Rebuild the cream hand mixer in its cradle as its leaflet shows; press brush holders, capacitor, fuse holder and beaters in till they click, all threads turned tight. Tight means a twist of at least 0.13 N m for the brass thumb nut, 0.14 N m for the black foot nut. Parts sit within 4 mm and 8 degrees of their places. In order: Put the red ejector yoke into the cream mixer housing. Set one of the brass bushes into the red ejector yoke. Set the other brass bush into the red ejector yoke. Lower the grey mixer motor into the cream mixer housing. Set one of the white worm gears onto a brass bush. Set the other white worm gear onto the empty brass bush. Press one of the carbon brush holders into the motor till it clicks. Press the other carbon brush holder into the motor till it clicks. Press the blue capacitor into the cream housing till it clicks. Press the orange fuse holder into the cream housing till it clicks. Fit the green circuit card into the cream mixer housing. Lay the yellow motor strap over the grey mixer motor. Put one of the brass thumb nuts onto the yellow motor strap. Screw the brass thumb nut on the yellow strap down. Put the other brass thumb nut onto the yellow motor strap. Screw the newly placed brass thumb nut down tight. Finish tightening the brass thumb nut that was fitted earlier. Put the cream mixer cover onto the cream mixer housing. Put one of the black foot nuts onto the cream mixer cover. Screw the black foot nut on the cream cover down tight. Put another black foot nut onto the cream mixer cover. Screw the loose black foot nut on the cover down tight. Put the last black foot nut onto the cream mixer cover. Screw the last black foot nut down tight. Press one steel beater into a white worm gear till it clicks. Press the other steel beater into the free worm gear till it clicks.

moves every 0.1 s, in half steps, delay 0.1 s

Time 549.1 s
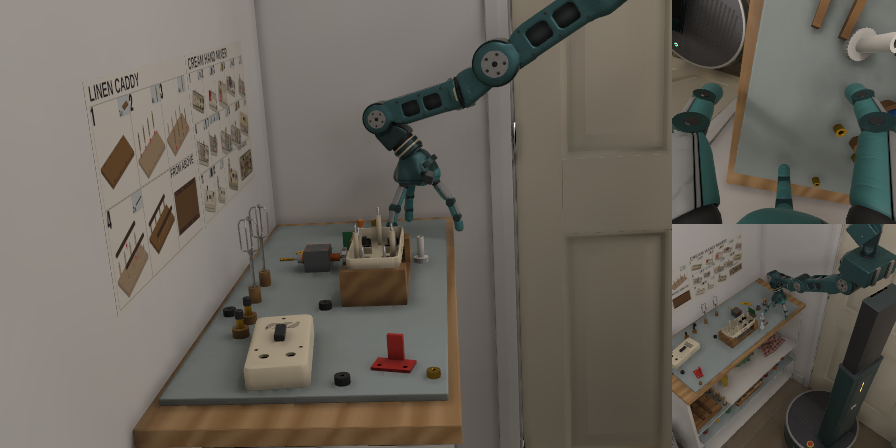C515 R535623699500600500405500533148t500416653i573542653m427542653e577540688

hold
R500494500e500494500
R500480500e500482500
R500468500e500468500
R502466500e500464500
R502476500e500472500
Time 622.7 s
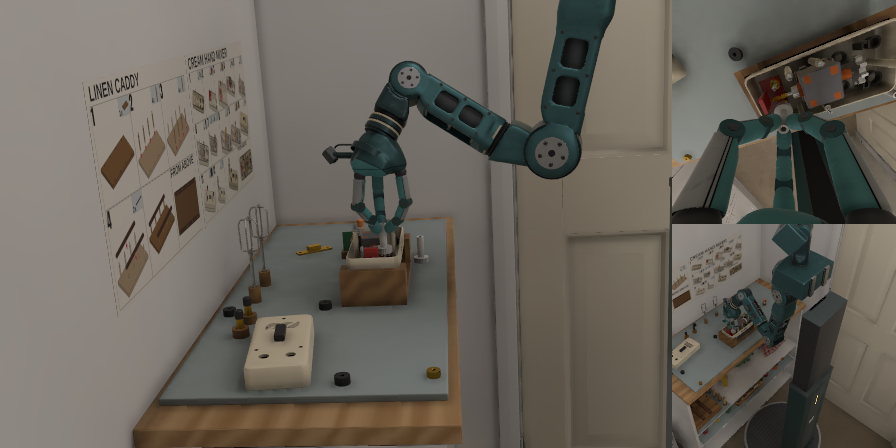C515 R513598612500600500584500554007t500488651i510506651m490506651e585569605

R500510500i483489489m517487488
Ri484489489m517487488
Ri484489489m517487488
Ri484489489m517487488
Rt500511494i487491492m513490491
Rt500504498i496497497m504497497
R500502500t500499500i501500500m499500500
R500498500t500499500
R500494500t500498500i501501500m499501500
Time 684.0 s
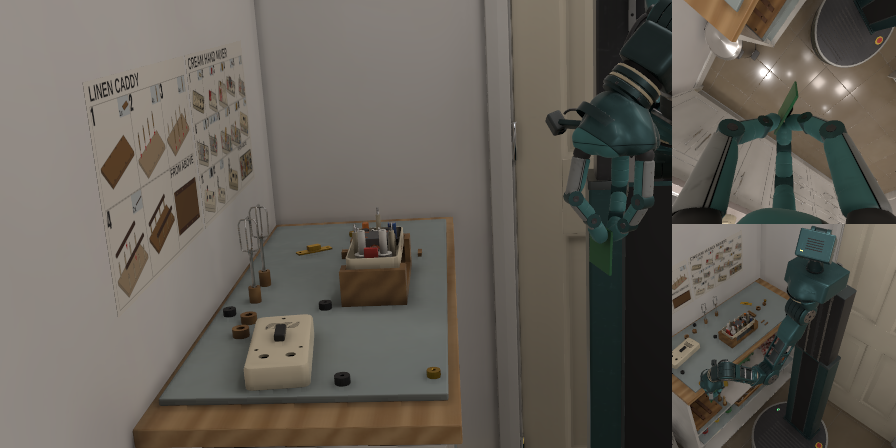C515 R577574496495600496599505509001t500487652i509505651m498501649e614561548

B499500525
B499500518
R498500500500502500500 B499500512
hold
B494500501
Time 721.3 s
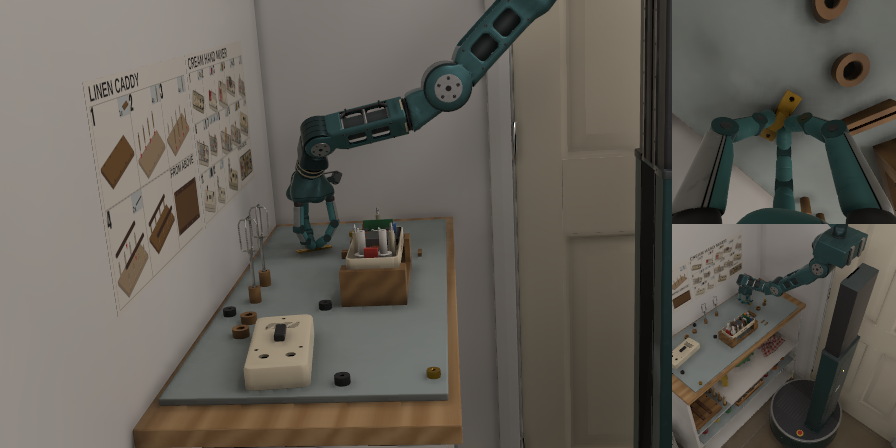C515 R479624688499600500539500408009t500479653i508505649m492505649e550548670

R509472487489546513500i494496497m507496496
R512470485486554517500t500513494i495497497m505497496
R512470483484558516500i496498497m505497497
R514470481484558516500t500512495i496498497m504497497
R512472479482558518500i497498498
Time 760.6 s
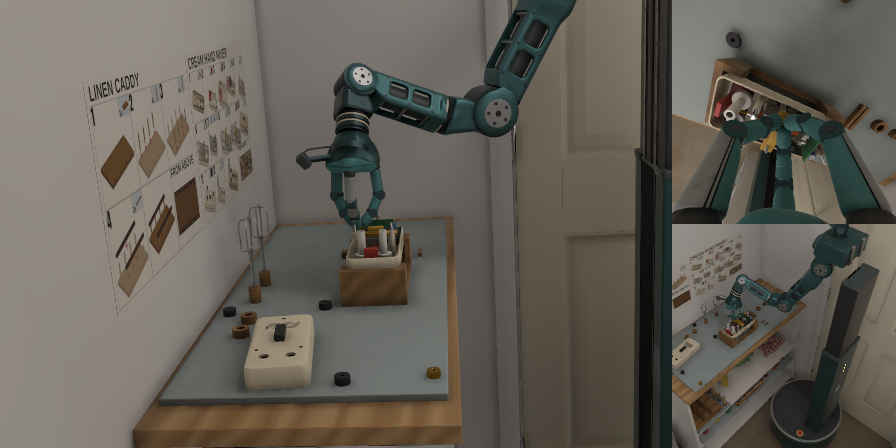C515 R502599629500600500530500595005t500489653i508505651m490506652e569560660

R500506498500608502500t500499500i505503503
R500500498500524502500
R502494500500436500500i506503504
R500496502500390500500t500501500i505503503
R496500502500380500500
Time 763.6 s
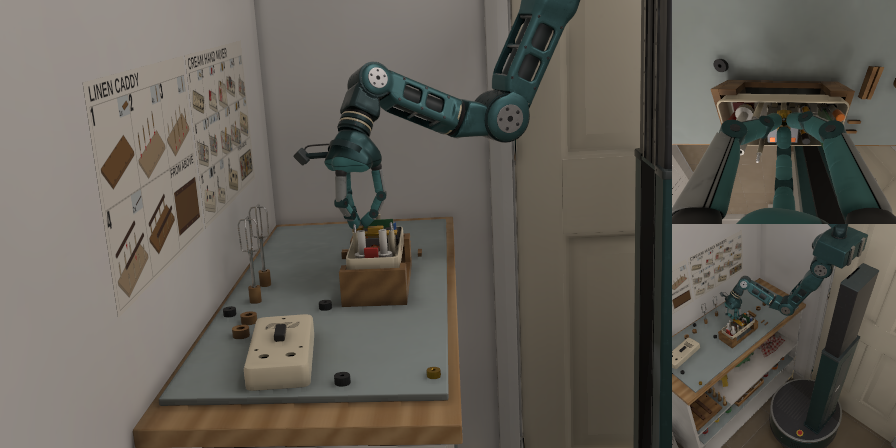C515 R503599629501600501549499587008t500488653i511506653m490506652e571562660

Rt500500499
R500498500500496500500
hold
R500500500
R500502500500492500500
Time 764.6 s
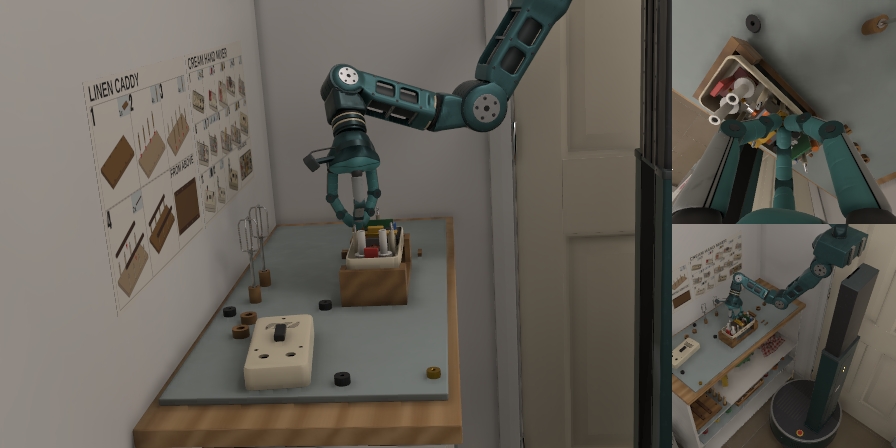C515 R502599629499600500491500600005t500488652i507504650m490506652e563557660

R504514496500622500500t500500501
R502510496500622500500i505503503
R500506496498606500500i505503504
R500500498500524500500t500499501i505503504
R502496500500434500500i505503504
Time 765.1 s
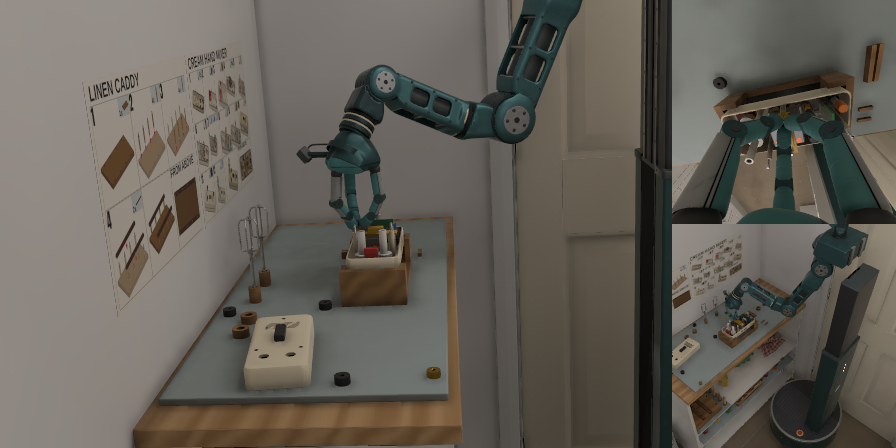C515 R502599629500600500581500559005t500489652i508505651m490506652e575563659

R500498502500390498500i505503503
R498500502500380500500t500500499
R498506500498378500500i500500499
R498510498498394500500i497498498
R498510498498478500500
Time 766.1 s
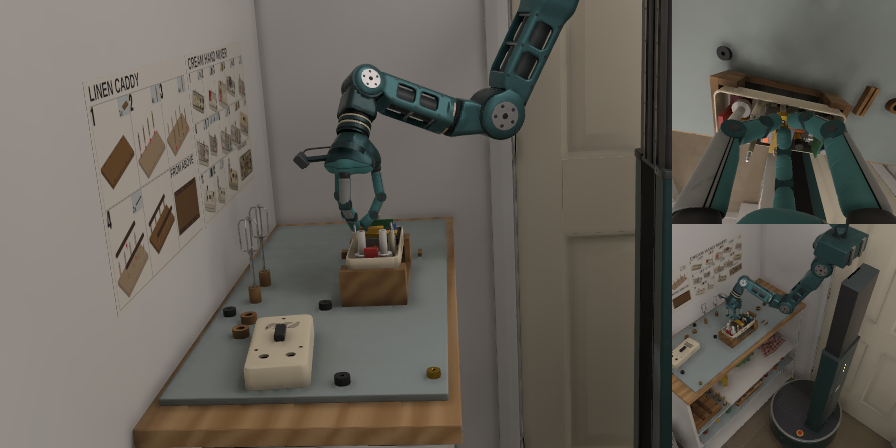C515 R502600629500600500551500586007t500488652i511506652m490506652e572562660

R500498500500524502500
R500494500500434500500i498499499
R498494500500390500500
R496498500500380502500i499500500
R498506500500380500500i501500501
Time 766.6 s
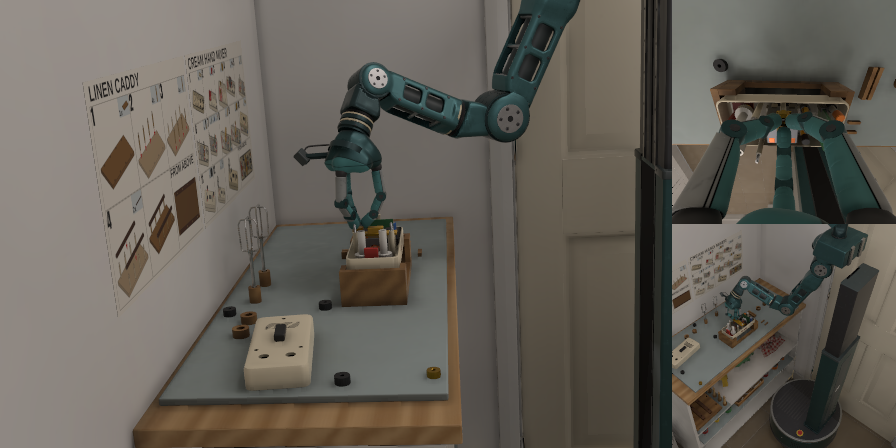C515 R502599629501600501549499587007t500488653i510505652m490506653e571562660

R498510500498396500500
R498512500498478500500
R500516498500568498500
R502516498500614498500i504502503
R504514498500622500500t500501500i505503503
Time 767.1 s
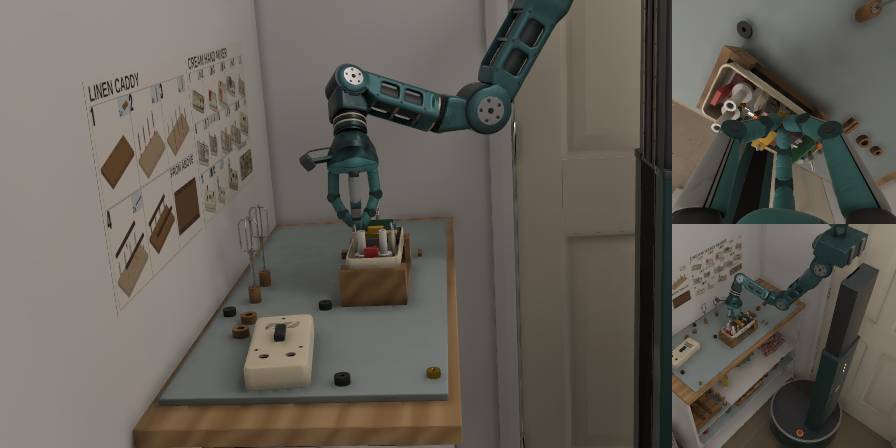C515 R502599629500600500509500600005t500488653i507504651m490506653e566559660

R502510498500624500500i506503503
R500506498500608500500m500500499
R500500498500524500500t500500499i507504503
R502496500500434500500i507504504
R500496502500392500500
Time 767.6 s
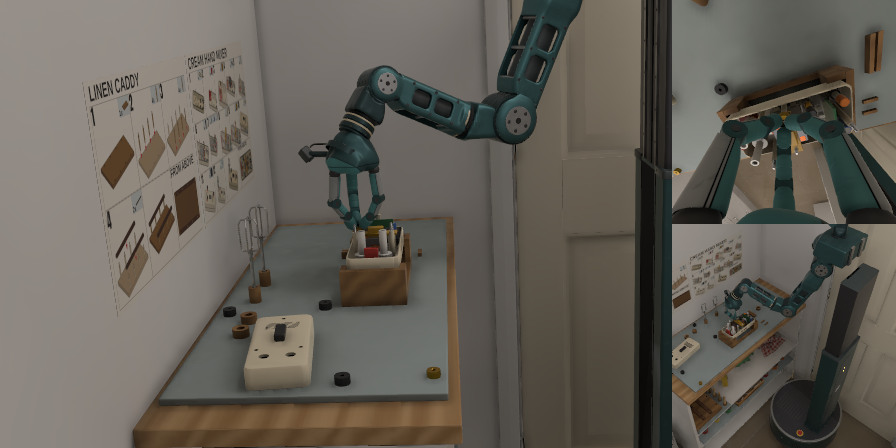C515 R502599629501600500579499562006t500489653i509505652m490506652e575563659

R498500502498382500500m500500501
R496506502498380500500t500500501i498499499
R496510500498394500500i496498498
R498510498500478500500
R502514500500570500500
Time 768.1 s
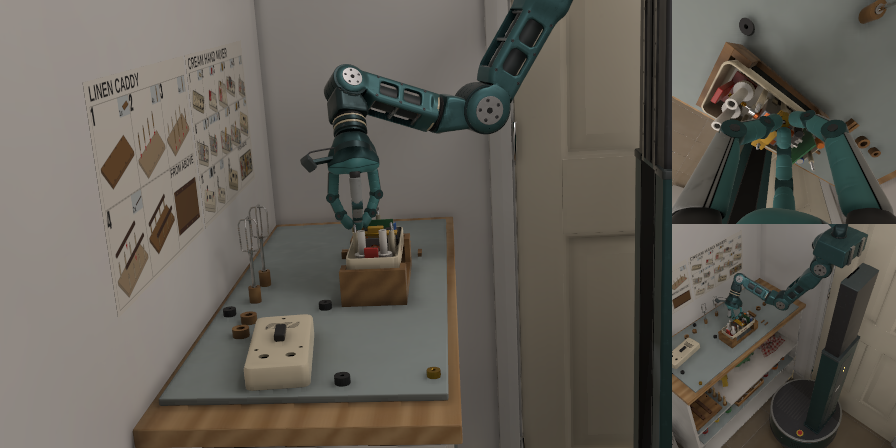C515 R502600629500600500488500599009t500489652i513507654m489506653e563557660

R502514502500614500500t500498501i498499499
R502512502500622500500t500497501m501499499
R500510500502624500500
R500504500502608500500i498499499
R500498500500524502500i498499499
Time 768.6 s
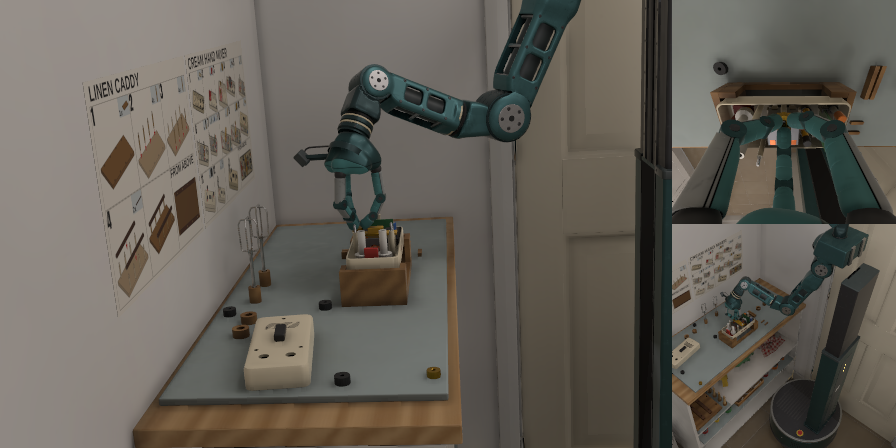C515 R502600629501600500569499572008t500489652i511507653m490506652e574563659

R500494500500434502500t500498501i497499499
R498494502500390500500t500498501
R496498502500380500500t500500501i499500500
R496504500498380500500t500501500
R498510498498396500500i501501500
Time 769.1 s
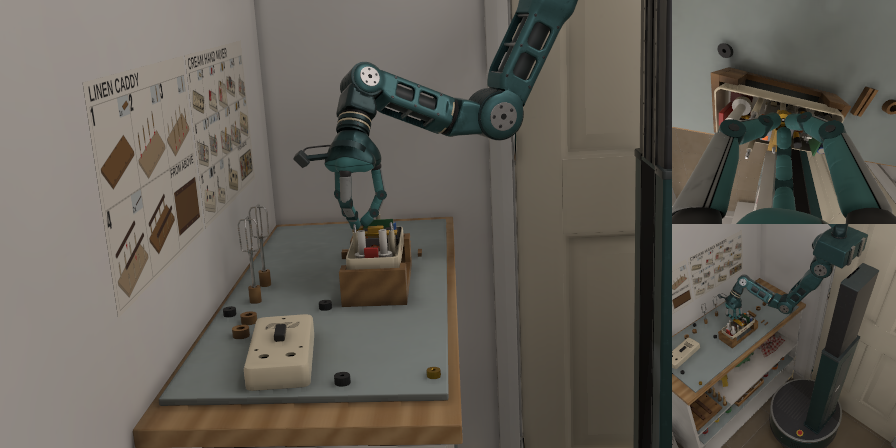C515 R502599629500600501528499596007t500487653i509505652m490506652e569560660

R498514498498478500500i502501501
R500516498500568500500
R502514500502614500500i504502503
R502514498500624500500m500500501
R502510498500624500500i505503504
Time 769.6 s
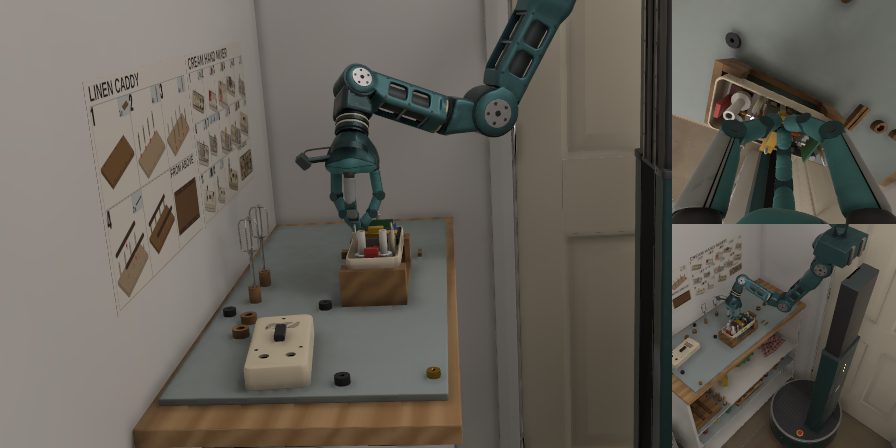C515 R502600629499600501531500595005t500488653i508504650m490506652e569560660

R502506498498608500500
R500500498500524500500t500501499i506503504
R502496500500434500500
R500496502500390500500i506503503
R496498502498390502500t500499500
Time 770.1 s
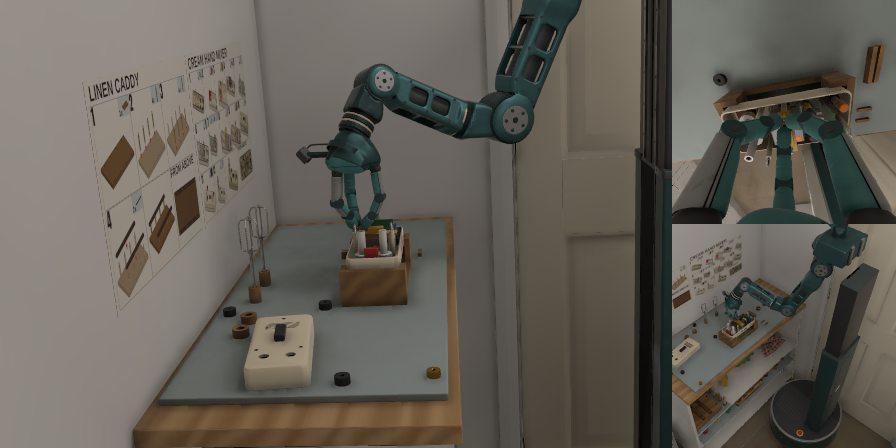C515 R503599629501600501567499575007t500489652i510506653m490506653e574563659

R496500500498430502500i499499499
R498500500498474500500i497498498
R500498500500496500500
hold
R500502500500492500500
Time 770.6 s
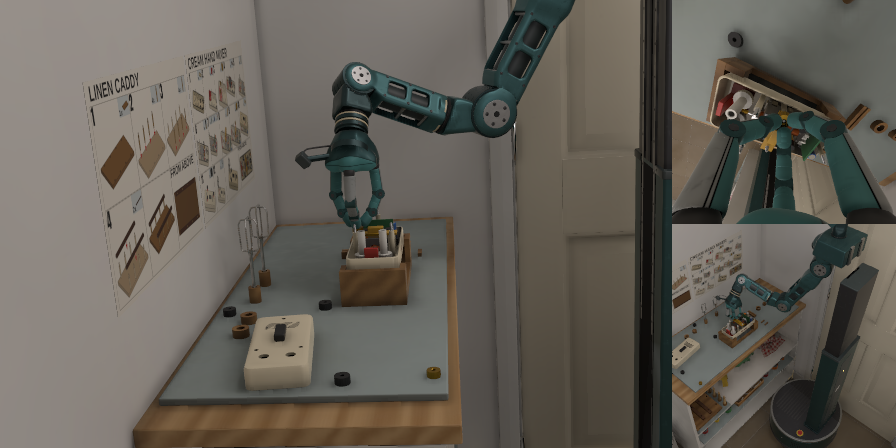C515 R502599629500600500519500598008t500488652i511507653m490506653e567560660

R500508502500450500500
R500512502500422500500
R498512500500484500500
R500514498500570498500
R502512498500614498500t500500501m501500499
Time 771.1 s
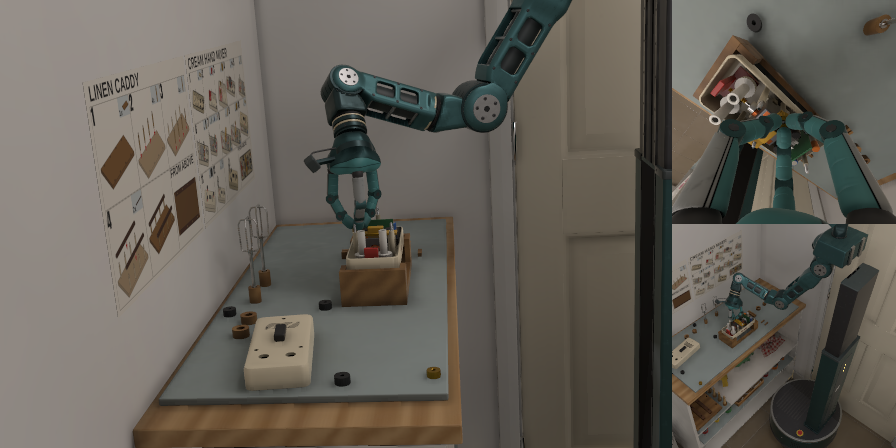C515 R502600629499600500491500600007t500488652i510506652m489506653e564557660

R502512500500622500500
R500508500500624500500
R500504500500608500500
R500498500500524500500
R500494500500434500500t500499501
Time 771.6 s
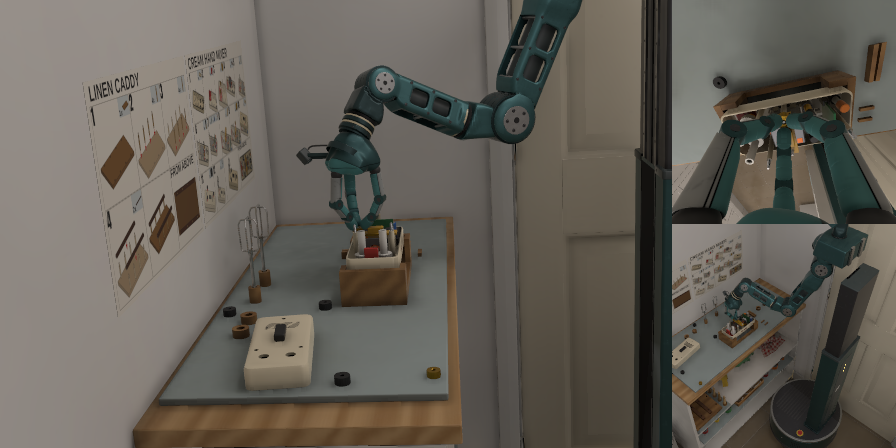C515 R502600629501600500581500559007t500489652i511506652m489506652e575563659

R500494502500390500500
R498498502500380502500
R498506500500380500500t500500499
R498510498498396500500
R498512498498480500500
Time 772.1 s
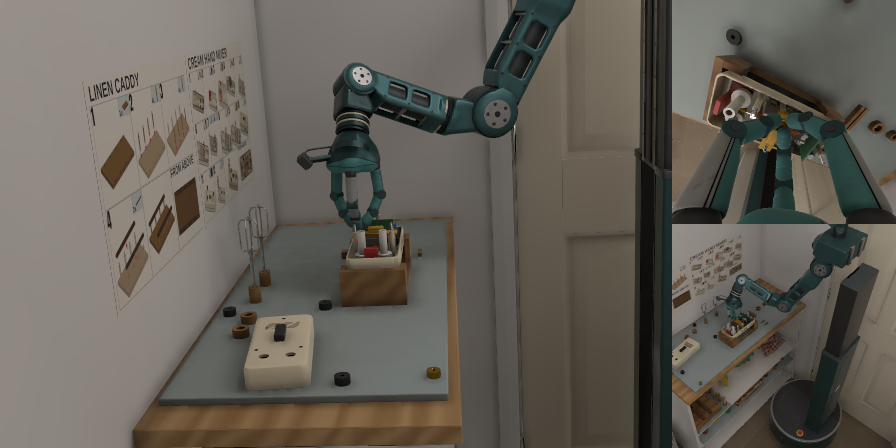C515 R502599629500600501506499600008t500488653i511506653m490506652e566559660

R500512500500568500500
R502512500500612498500
R502512500500622500500t500500501m501500501
R500508498500624500500
R500502498500608502500
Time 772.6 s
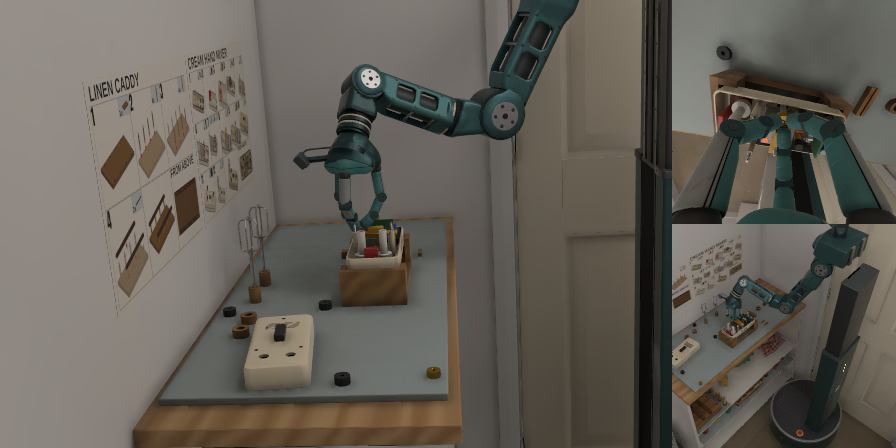C515 R502600629500600500551500586007t500488652i511506652m490506652e572562660

R498498500500526502500i499500500
R498494500500436500500
R498494502500390500500
R498498502500380502500
R498504500498378500500
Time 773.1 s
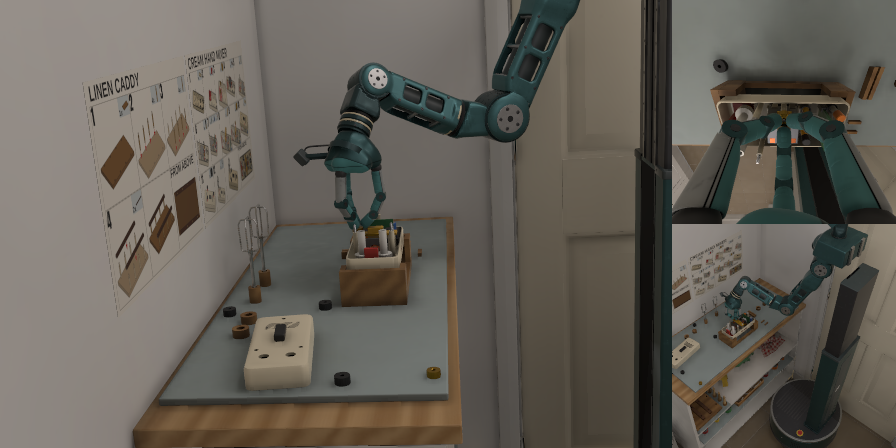C515 R502599629501600501549499587007t500488653i510506653m490506653e571562660

R498510498498396500500
R498512500498480500500
R500514500500568500500
R500514500502612500500
R502514500500622500500i501501501
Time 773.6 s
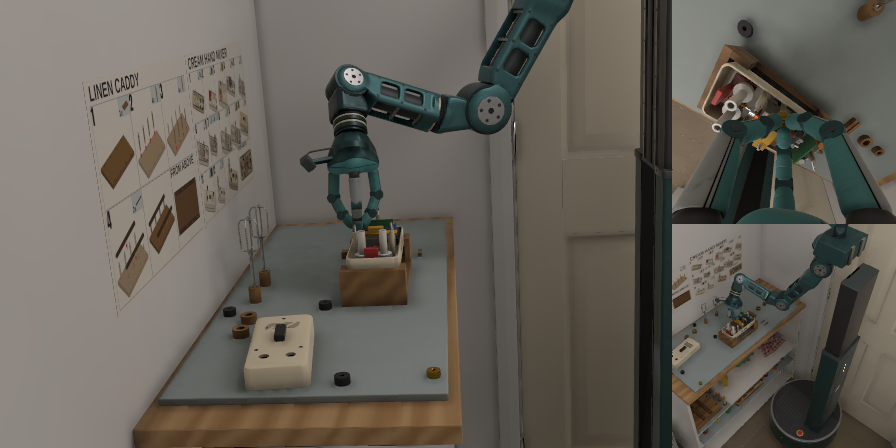C515 R502600629500600500509500600007t500488653i510506652m490506653e566559660

R500510500500624500500
R500504500500608500500
R500498500500526502500
R498494500500436502500t500500499
R498494502500390500500
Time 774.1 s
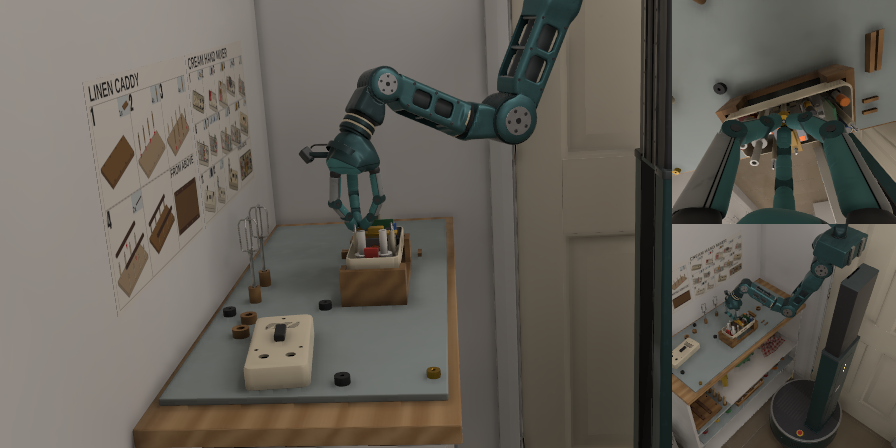C515 R502599629501600500579499561007t500488653i510506653m490506653e575563659

R498496500500388500500
R498498500498428502500
Rt500500501
hold
hold
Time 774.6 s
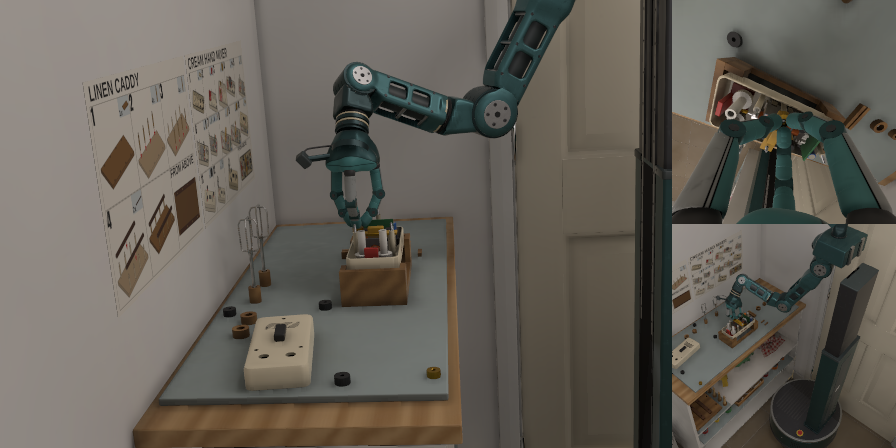C515 R502599629500600500519500598007t500488652i511506653m490506653e568560660

R500508500500450500500
R498514500500416500500
R496514500500482500500
R498518500500570498500
R502518500500612498500
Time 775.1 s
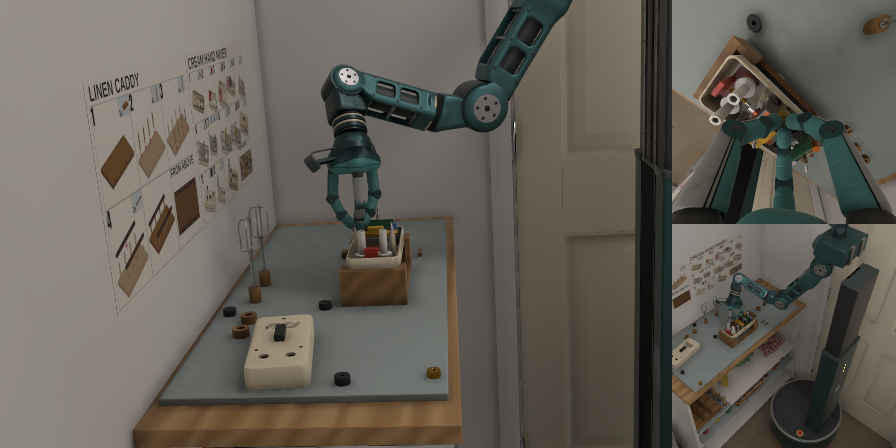C515 R502600629499600500491500600007t500488653i509505652m489506653e564557660

R502516498500622500500
R502512498500624500500m501500500
R500506500500608500500
R500500500500524500500t500500499
R500494500500434500500i501501501
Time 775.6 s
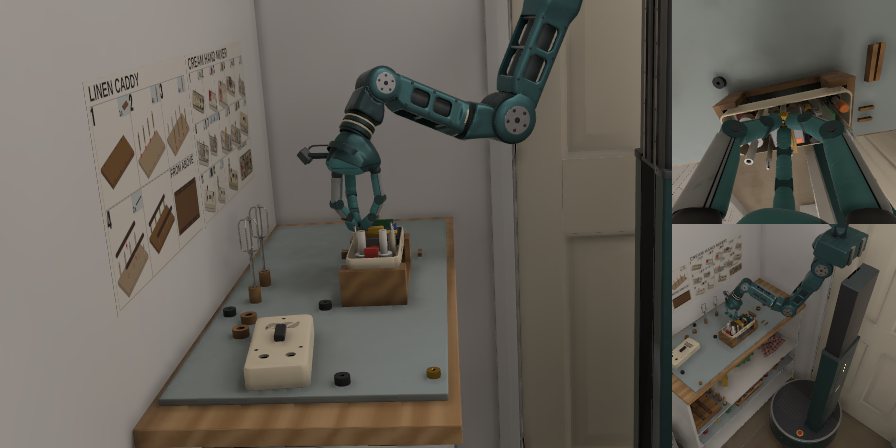C515 R502600629500600500581500559007t500488653i510506652m490506653e576563659

R498494500500390500500
R496498500500382500500
R498506502500380500500t500500501i499500500
R500510500498394500500
R498514498498478500500i499500499
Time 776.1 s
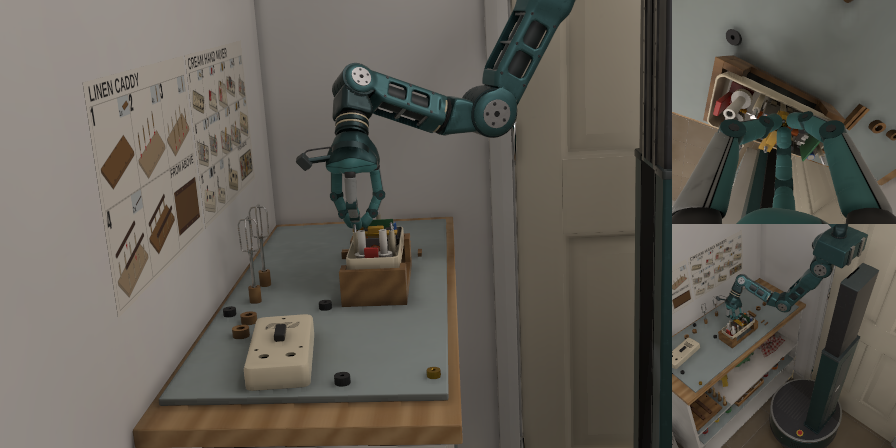C515 R502600629500600501506499600007t500488652i511506653m490506653e566559660

R500518500500568500500
R502518500500614500500
R500516500500624498500
R498512500500624498500t500499500
R498506500502608500500t500498501i498499500
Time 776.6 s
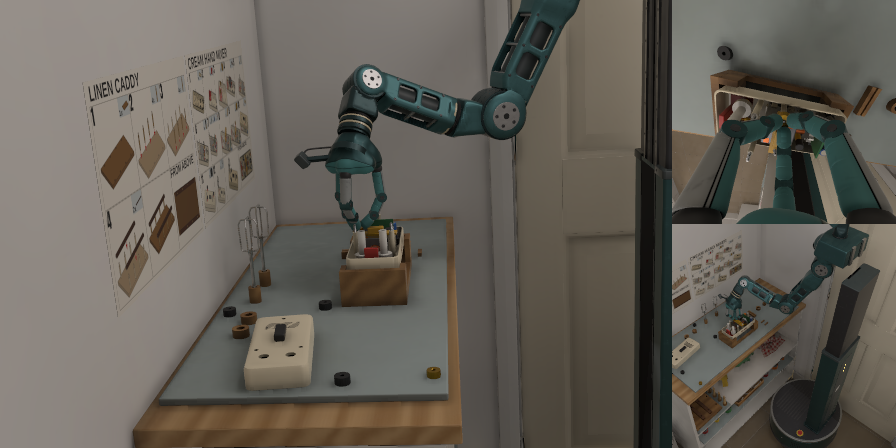C515 R502600629500600500551500586007t500490652i511507652m490506652e572562660

R500498500502526502500t500497502
R500494500500434502500t500496502
R500494502500390500500
R498498502500382500500t500499500
R498506500498380500500t500501500
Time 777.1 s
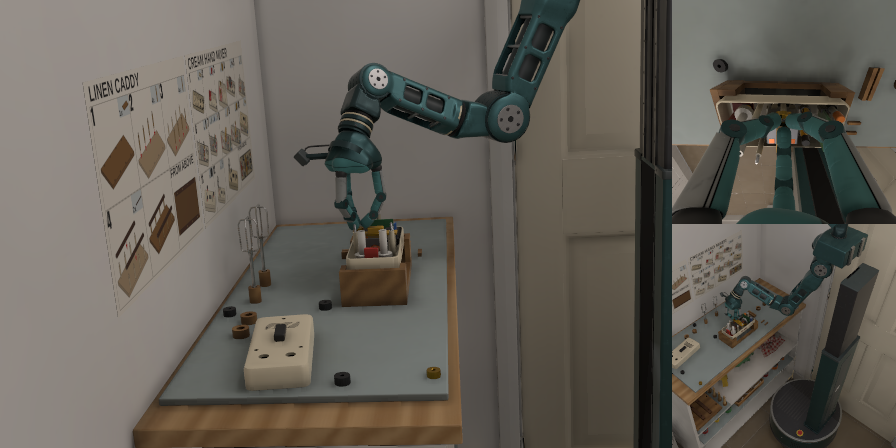C515 R503599629500600501549499587008t500487653i510506653m490506653e572562660

R498512498498394500500t500502499i501500500
R498514498498478500500
R500518498500568498500
R502518500500614498500
R502516500500624500500i502501501
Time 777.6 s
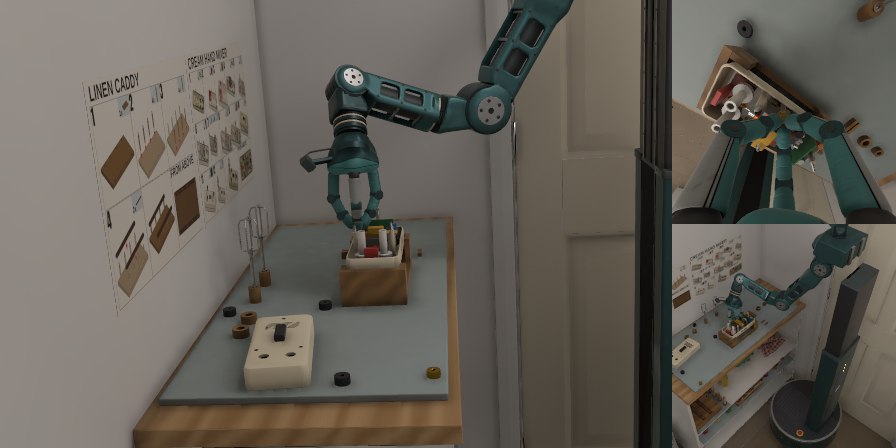C515 R502600629500600500509500600007t500488652i509505651m489506653e566559660

R502512498500624500500i502501502
R500506498500614500500i502501502
R498498500500574502500
R498492500502530502500t500499501
hold
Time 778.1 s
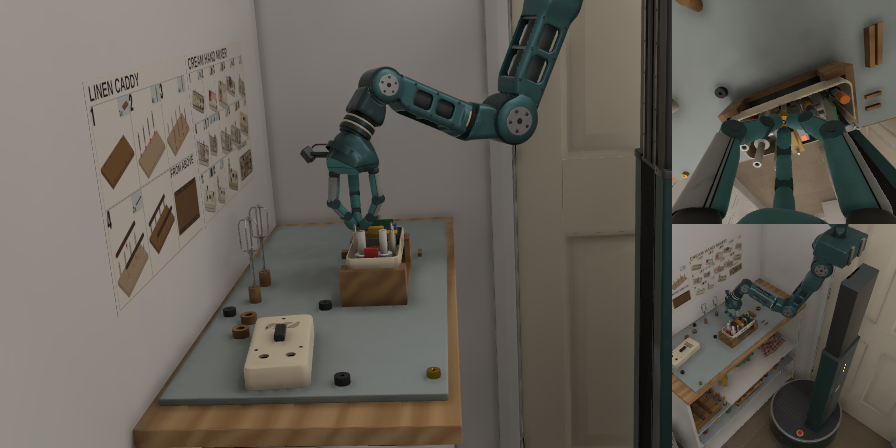C515 R502600629501600500587500549007t500489652i511506653m490506653e576564658

R500494500
Ri499500499
hold
hold
hold
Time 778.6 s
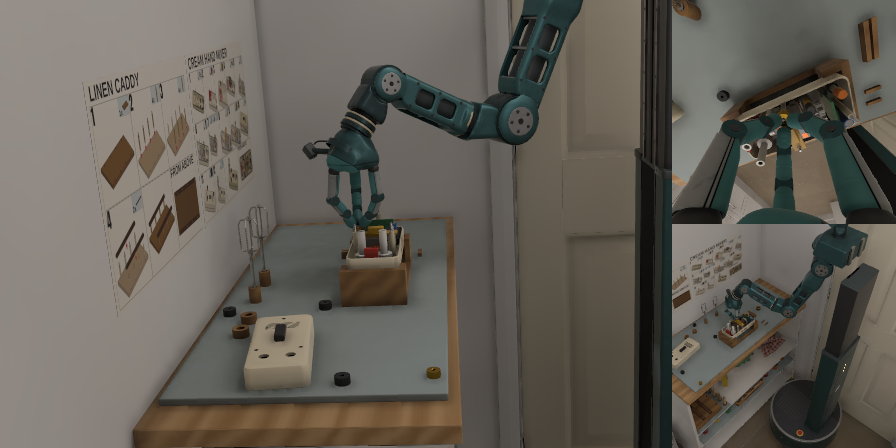C515 R502599629500600500588500547007t500488653i511506653m490506653e576564658

hold
R498500500
hold
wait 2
R502490496t500495500i504503500m495503500
R509480491500494500500t500489500i509505500m490506500
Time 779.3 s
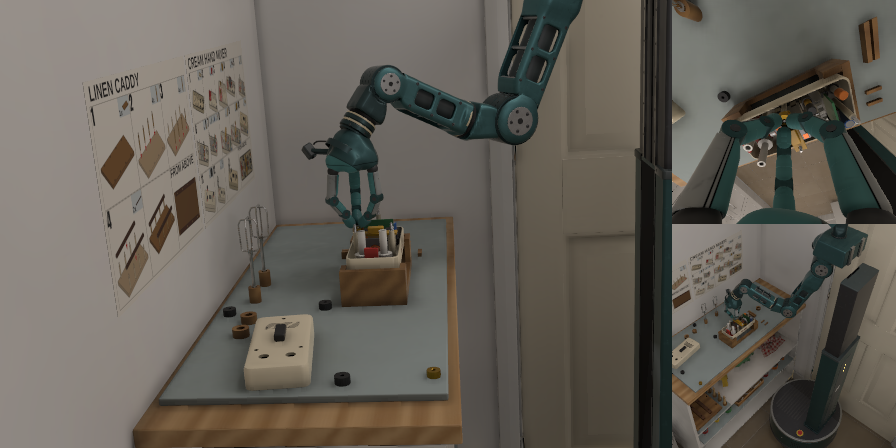C515 R502599629500600500588500547007t500488653i510506652m490506653e576564658

R525472475500480500500t500487500i511507500m488507500
R539468458500466500500
R548468449500450500500
R550470447500440498500
R548472449500436498500
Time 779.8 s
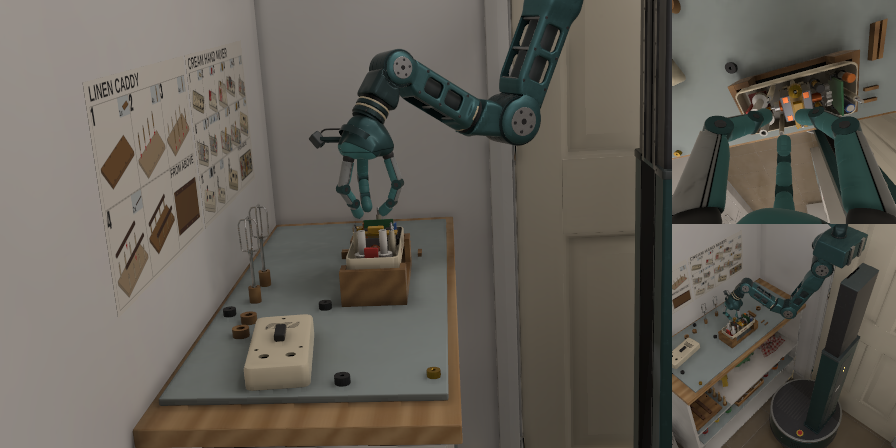C515 R509591621499600500575500566033t500475653i521512652m478513653e577564656

R544472450498436498500
R543474452498434498500
R544472450500434498500
R548470447500436498500
R550470443498438498500
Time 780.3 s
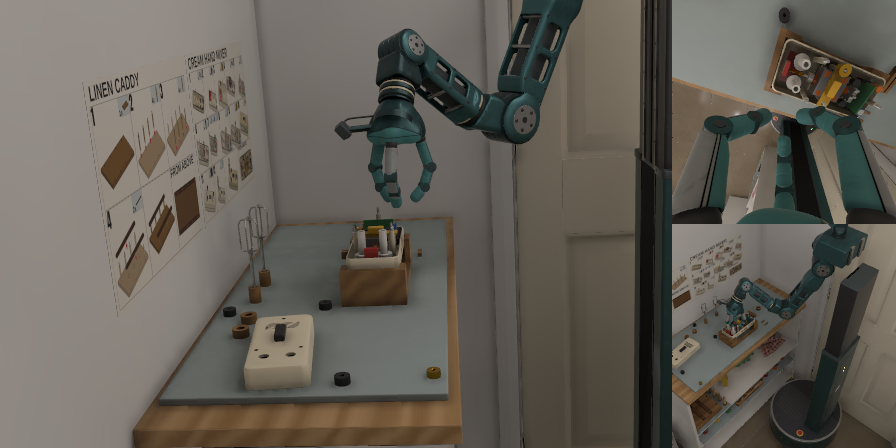C515 R522584608499600501524500597035t500474653i522513652m477513653e575562651

R546474449498450498500
R537478460500468498500
R520488478500484500500
R507496495
hold
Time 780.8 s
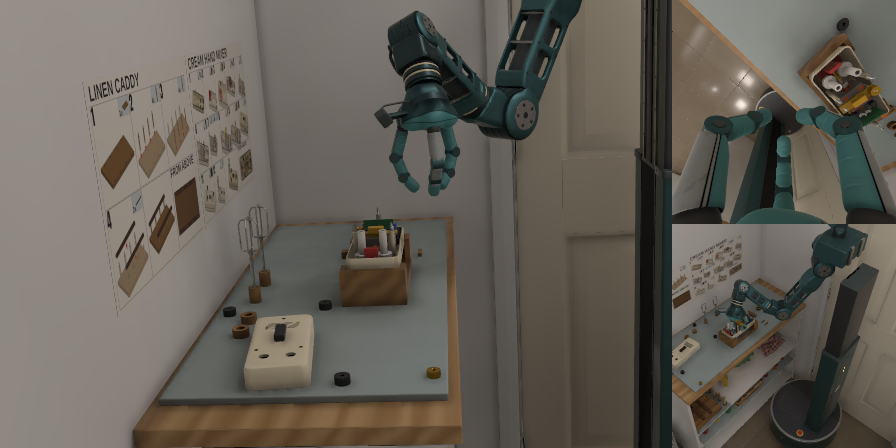C515 R532578596499600500485500599035t500474653i522513652m477513653e573559644

hold
R500500500
hold
B500500498
B500500493
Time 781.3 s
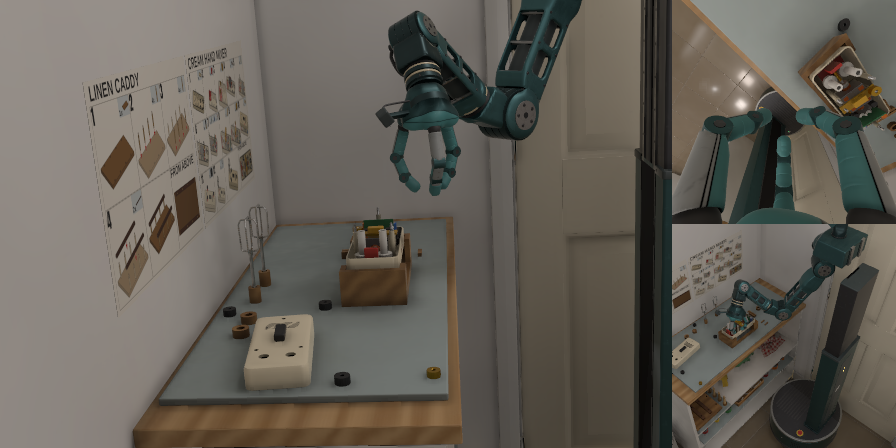C515 R533578596500600500485500599035t500474653i522513652m477513653e574559644

B499500484
B498500475
B497500467
R500500502 B496500459
B496500452
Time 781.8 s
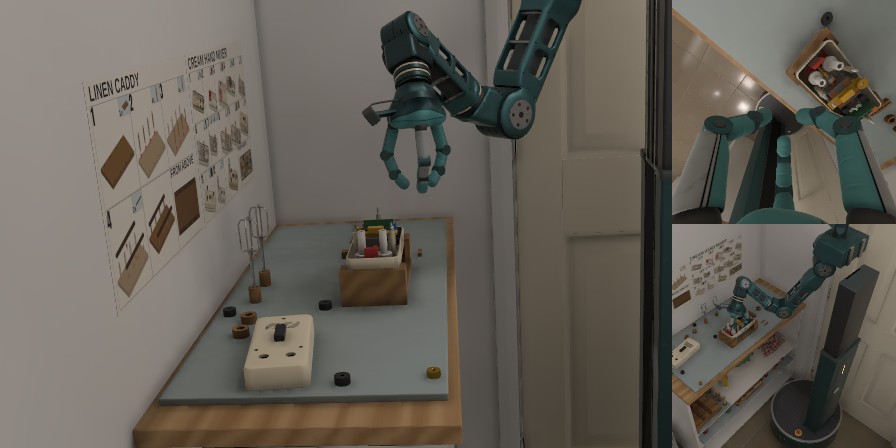C515 R528578604500600500493500600035t500474653i522513652m477513653e573559648

R500500502 B495500445
B495500439
B494500434
B494500429
B494500424
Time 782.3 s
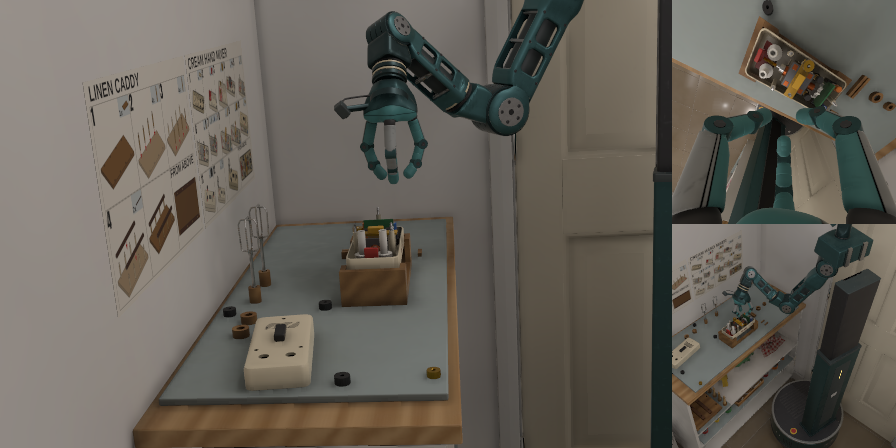C515 R519578628500600500515500599035t500474653i522513652m477513653e573559660

B493501420
R500498502 B493501418
B493501417
B493501416
B493501417
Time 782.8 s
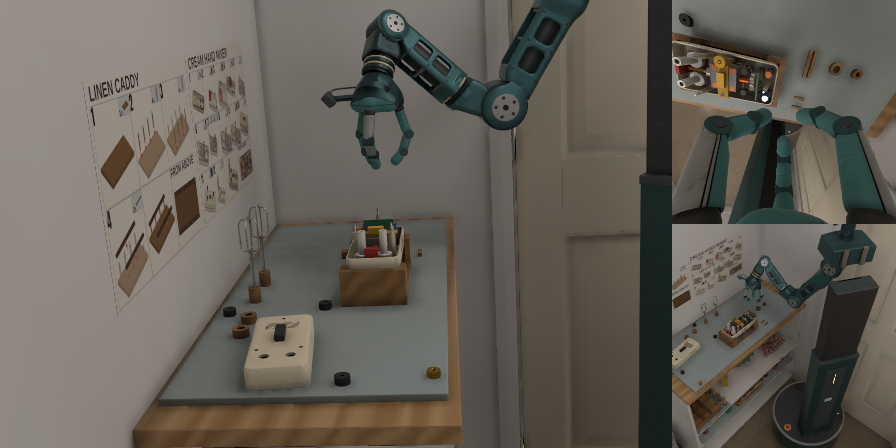C515 R516578661500600500544500590035t500474653i522513652m477513653e576559676

B493501417
B493501419
B493501422
B494500426
B494500430
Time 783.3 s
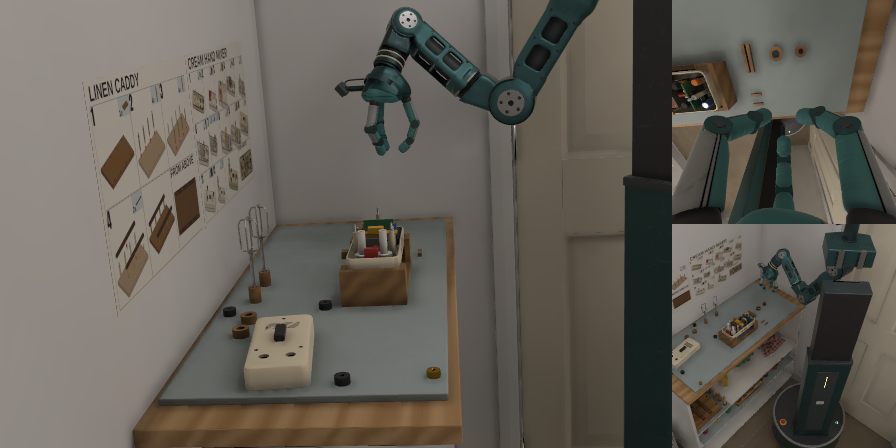C515 R523578694500600500569500572035t500474653i522513652m477513653e585559690

B494500434
B495500440
R500500498 B496500446
B496500453
B496500461
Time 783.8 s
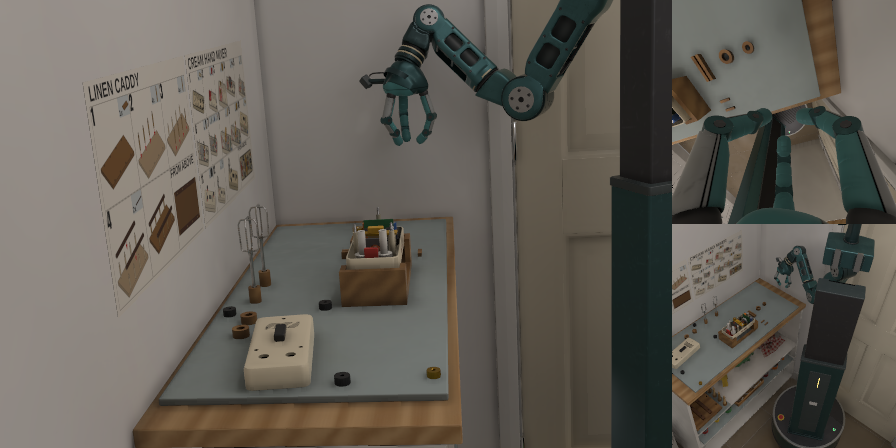C515 R534578717500600500584500555035t500474653i522513652m477513653e594559699

B497500469
R498500498 B498500477
B499500486
B499500493
R498500500 B495500493
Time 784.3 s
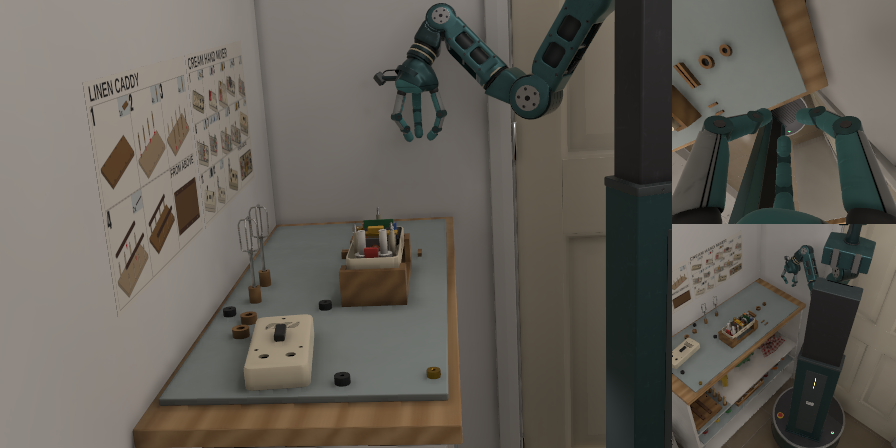C515 R540578724500600500588500547035t500474653i522513652m477513653e599559702

B487500485
B476501472
R505498494500500500500 B465501459
B455502449
B448503439
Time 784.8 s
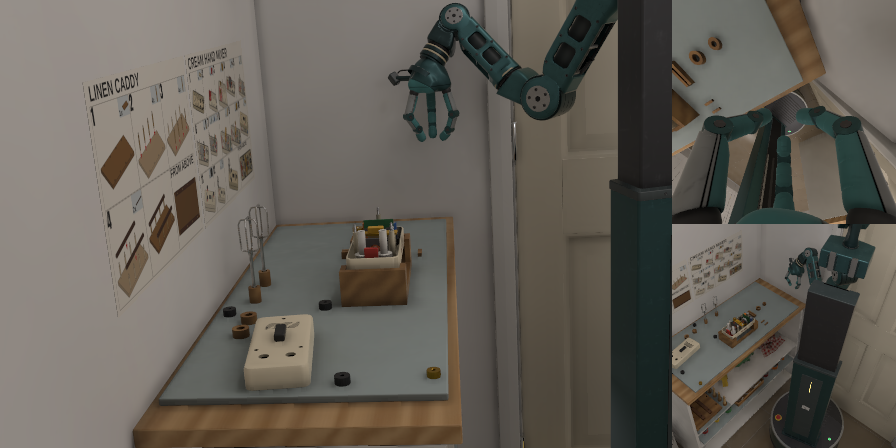C515 R549578723500600500592500538035t500474653i522513652m477513653e605559696

R500498496 B442504431
B437504427
R498500500 B435505425
B434505423
B435505425
